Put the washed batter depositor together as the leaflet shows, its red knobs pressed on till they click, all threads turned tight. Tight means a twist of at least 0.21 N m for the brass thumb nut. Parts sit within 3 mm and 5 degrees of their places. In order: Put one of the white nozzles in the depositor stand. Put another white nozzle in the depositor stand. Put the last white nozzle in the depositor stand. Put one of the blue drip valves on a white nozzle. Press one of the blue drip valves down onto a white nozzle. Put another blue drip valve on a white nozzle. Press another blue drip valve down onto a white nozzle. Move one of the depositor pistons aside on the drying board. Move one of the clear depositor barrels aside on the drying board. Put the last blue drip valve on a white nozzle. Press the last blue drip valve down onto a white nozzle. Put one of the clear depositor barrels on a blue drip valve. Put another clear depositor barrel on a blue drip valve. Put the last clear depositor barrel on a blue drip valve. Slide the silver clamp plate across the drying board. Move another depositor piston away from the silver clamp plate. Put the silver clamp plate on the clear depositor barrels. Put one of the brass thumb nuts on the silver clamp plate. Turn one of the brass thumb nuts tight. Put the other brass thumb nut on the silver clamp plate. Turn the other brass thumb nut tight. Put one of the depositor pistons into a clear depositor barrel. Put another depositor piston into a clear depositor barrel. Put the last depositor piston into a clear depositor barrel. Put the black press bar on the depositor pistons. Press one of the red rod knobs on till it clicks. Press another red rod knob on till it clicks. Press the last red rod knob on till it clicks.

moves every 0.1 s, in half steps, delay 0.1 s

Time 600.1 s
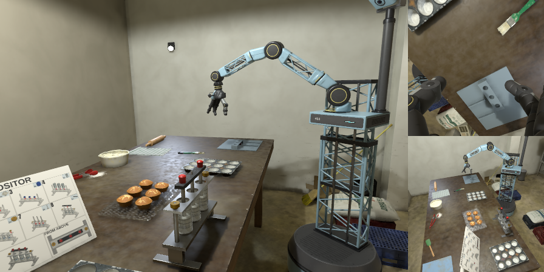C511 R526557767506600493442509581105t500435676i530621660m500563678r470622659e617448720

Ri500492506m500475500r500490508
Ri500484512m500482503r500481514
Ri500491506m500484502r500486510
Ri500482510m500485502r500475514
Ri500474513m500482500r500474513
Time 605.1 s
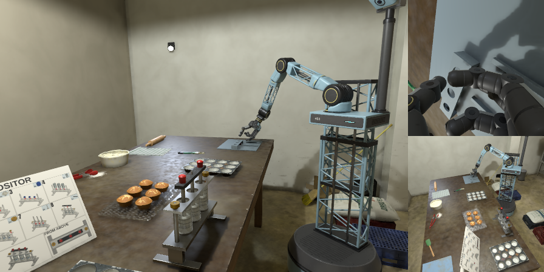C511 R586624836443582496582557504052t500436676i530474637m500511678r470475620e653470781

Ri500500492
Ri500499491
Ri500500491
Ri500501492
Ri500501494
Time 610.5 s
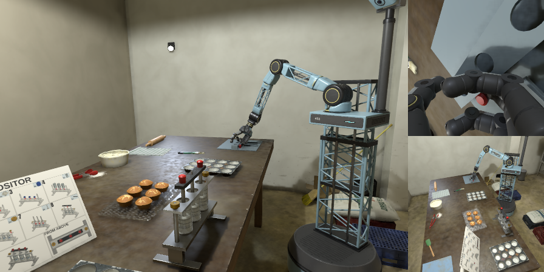C511 R564630806446582483578557524053t500435676i530475619m500510678r470475620e640473774

R503500495500488500500
R505500495498486500500
R506500493498486500500
R506500491500488500500
R506500493500488500500
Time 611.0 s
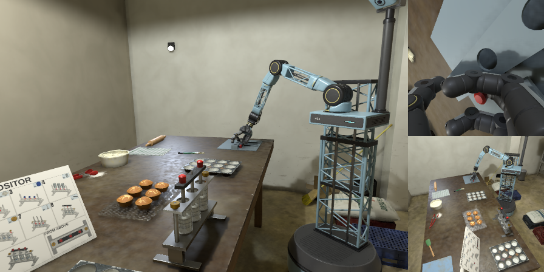C511 R565630804448582476575557533053t500435676i530475619m500510678r470475620e639474773

R505500495500488500500
R505500495500488500500
R506500493500490500500
R505500497500494500500
hold
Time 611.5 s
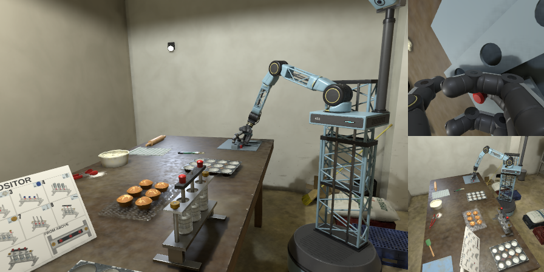C511 R566630803451582471571557541053t500435676i530475619m500510678r470475620e638475773

hold
hold
R509492506
R517482514
R519470514502498498500
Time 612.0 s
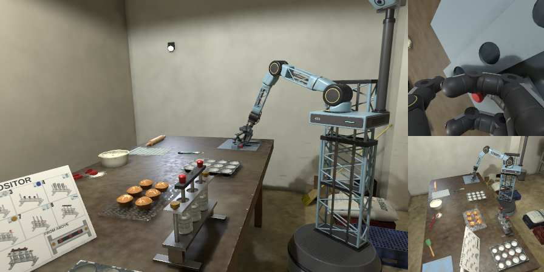C511 R568629804451582470571557542053t500435676i530475619m500510678r470475620e638475774

R513462507506494493500
R504460501509488488500
R498464498512484484500
R498466498512484482500
R498468498512486482500
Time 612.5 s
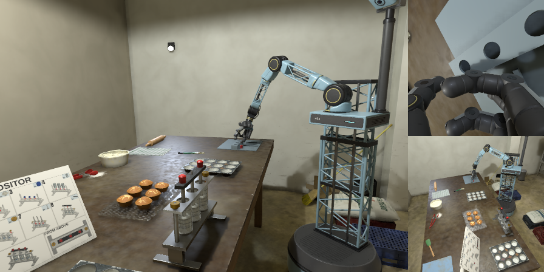C511 R570620805461588472571548552053t500435676i530475619m500510678r470475620e636467767

R498474498509488486500
R498480498506490489500
hold
R500498498502498498500
R500500500
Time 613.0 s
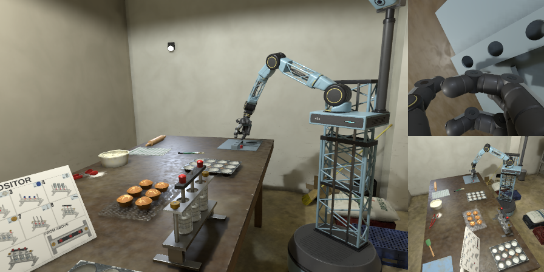C511 R571615805472593475570538560053t500435676i530475619m500510678r470475620e629463757

hold
Rt500491501i500512528m500519500r500512528
R500500498500494500500t500486500i500572563r500573562
R500500498502486498500t500491500i500646533r500647532
R500502500502478498500t500499499i500634503r500634502
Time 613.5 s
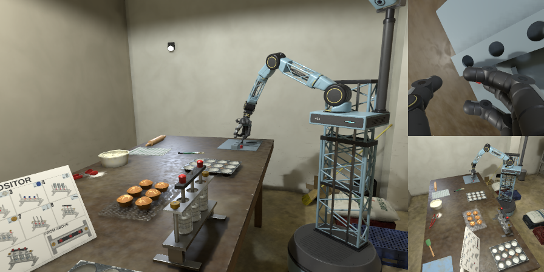C511 R570615804473593475568537563077t500425676i530512672m500526679r470512672e629463757

R500502500502470498500t500502500
R500502498504464499500
R498500498504460499500t500504500
R497500495504458499500t500508499i500502498
R498500498504456499500t500511499
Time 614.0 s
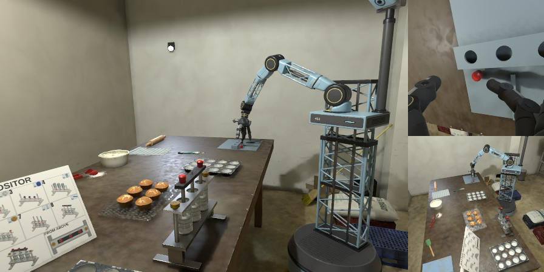C511 R570615804482594471546534582080t500426677i530624658m500529679r470624657e627466757

R498502498504454499500t500512499
R499502496504454499500t500511500
R497500497507456497500t500511500
R497500495507456497500t500512500
R497500495504456499500t500512500
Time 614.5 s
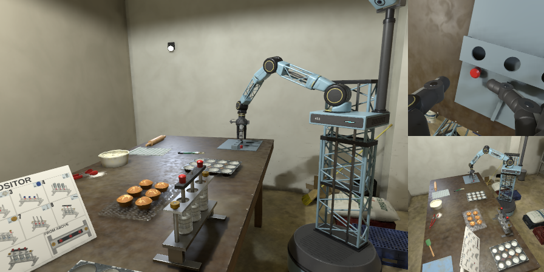C511 R570616804496596471508529595063t500443676i530625657m500529679r470624657e624470756

R501502496504456499500t500512500
R498500498504456499500t500512500
R497500495506454499500t500512500
R499502496506454501500t500512500
R501502496504456501500t500503499m500494498r500500501
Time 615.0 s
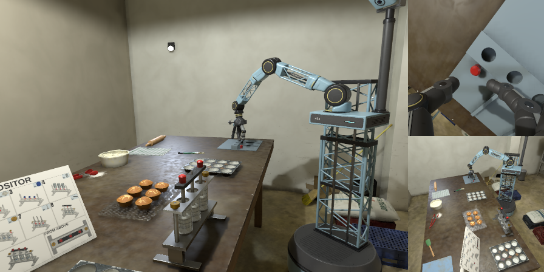C511 R570616803507597476468525591046t500460676i530625657m500529679r470624657e621471754

R500500498504456501500t500516496i500495504m500473490r500497503
R499500496503456503500t500502500i500500499m500501500r500500501
R499500494503456503500t500503501i500501499
R501500496503456503500
R499502496503456505500
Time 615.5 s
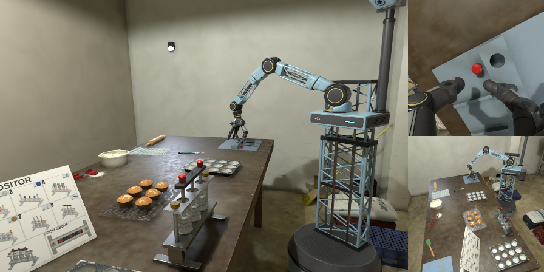C511 R570617802513598483433521571034t500468675i530624657m500526677r470624658e620471752

R499502496503456505500
R501500496503454505500
R501498496503454503500
R501500496503456503500
R499502496503456505500
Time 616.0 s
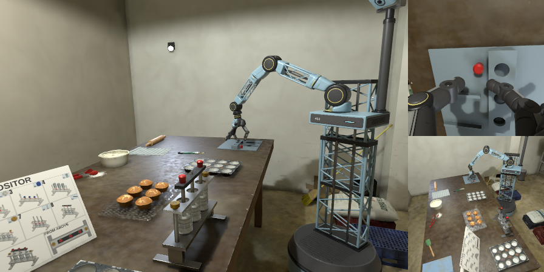C511 R570617801515599492409517537037t500468676i530625657m500529678r470624657e621468751

R501502496503456505500
R501500496501456504500
R501500496501456504500e516488510
R502500498501456504500
R502500498499456504500
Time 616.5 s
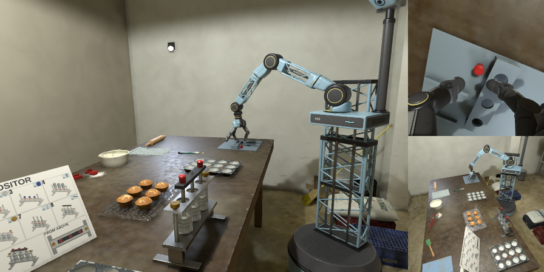C511 R570617801512599499401512497037t500469676i530625657m500529678r470624657e623464752

R501502496499456504500
R501502496499456504500
R501500496497456503500
R502500498497456503500
R500500498497456505500
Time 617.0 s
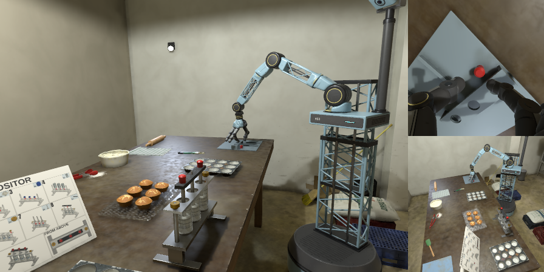C511 R570618800509600501410508457037t500469676i530625657m500529678r470624657e628462755

R501502496497456505500
R502502498497456503500
R500500498497456503500
R500500498497456503500
R502500498497456503500
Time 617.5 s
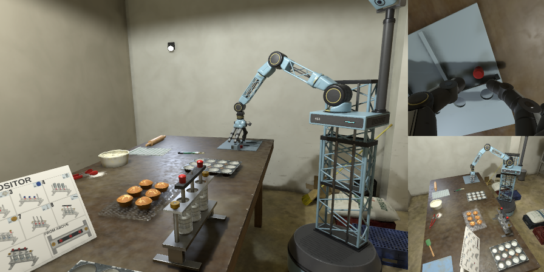C511 R570618799504600501435503424037t500469676i530625657m500529678r470624657e634462761

R502502498497460503500
R500502498497466503500
R500502498497472503500
R502500498498480502500
R500500498500486502500
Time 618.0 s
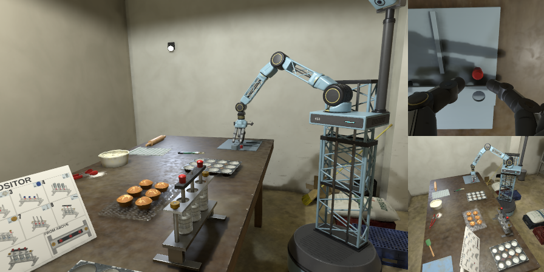C511 R570619799501600499465500406037t500469676i530625657m500529678r470624657e640462767

hold
hold
hold
hold
R498512498498500500500
R497526497498498500500
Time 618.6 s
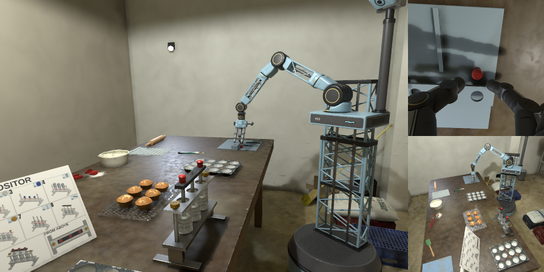C511 R570619799500600500467500406037t500469676i530625657m500529678r470624657e640462767

R498540498
R500542498
R500536498
R500526500
R500514500
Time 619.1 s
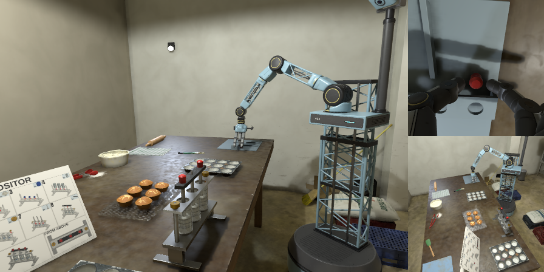C511 R570628798500600498468499405037t500469676i530625657m500529678r470624657e637469769

hold
hold
hold
R498500500t500502500m500498500
Rt500505500m500495500
Rt500508500m500492500
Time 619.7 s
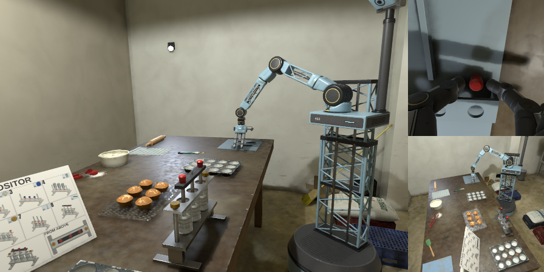C511 R570630798500600499468499405035t500469676i530625657m500528678r470624657e636470769

Rt500510500m500490500
Rt500505500m500495500
Rt500501500m500499500
R500500498t500504498i500498502m500492497r500498502
Rt500509496i500493506m500484493r500493506
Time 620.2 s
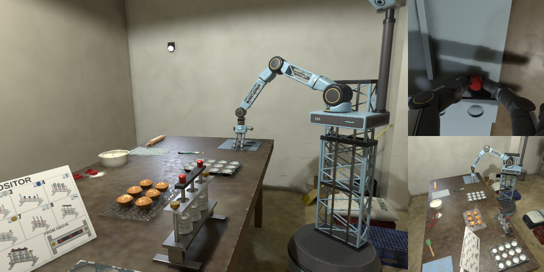C511 R570630798500600499468499405022t500476676i530625657m500521679r470624657e636470769

Rt500513495i500493506m500479491
Ri500492506r500492506
Ri500492506r500492506
Ri500492506r500492506
Ri500492505r500492505
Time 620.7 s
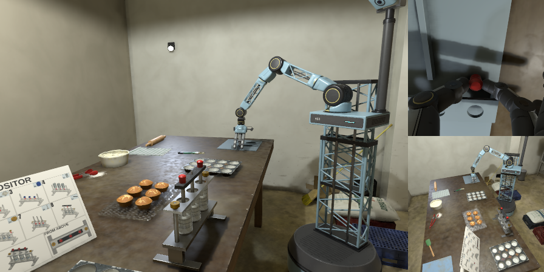C511 R570630798500600499468499405019t500477675i530614666m500519677r470613666e636470769

Ri500492505r500492505
R500496500i500492505m500481493r500492505
R500480500i500492505r500492504
R498458498i500492504
R493436492
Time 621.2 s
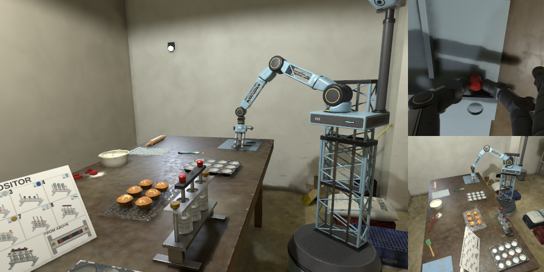C511 R569627798500600499468499405019t500477675i530601674m500519677r470600674e637469769

R487420485500502500500r500495502
R475412474i500497501
R465408464498502500500e510450471
R458408456498504500500e507454469
R456410456498504500500
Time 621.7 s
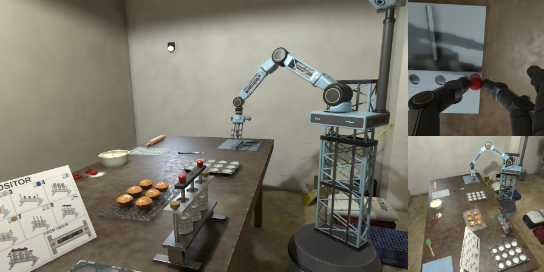C511 R563605792500600499467499406019t500477675i530595676m500519677r470595676e640456762

R453412453498504500500
R455412454498504500500
R455412452498504500500
R455410454498504500500
R453410453498504500500
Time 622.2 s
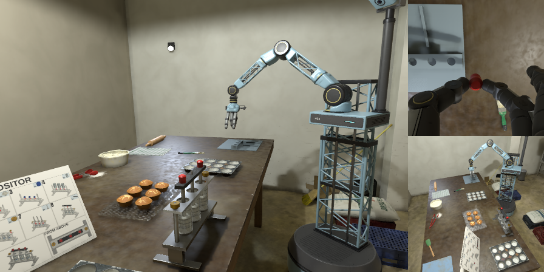C511 R550579778499600497463497407019t500477675i530595676m500519677r470595676e640443750

R455412454
R455412454498502500500
R457414454498504502500
R460422459
R466432466498502500500
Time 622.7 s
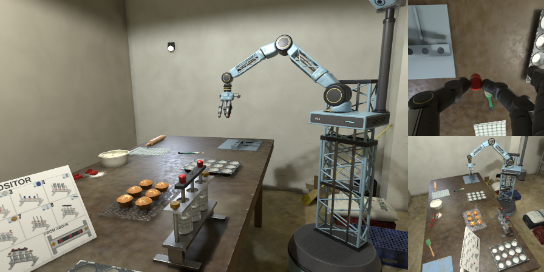C511 R539558767499600496460496408019t500477675i530595676m500519677r470595676e640438742

R475450474498502500500
R481466482
R491482492
hold
R500500500
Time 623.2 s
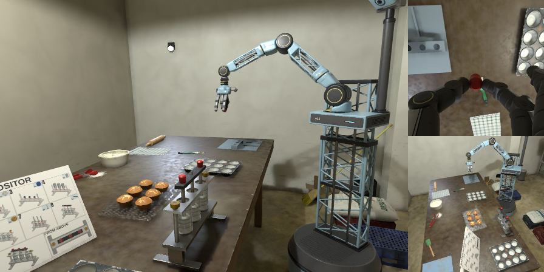C511 R534548762499600496459496409019t500477675i530595676m500519677r470595676e639436737

hold
B500500501
B504500504
B511500511
B520500517
B528500521
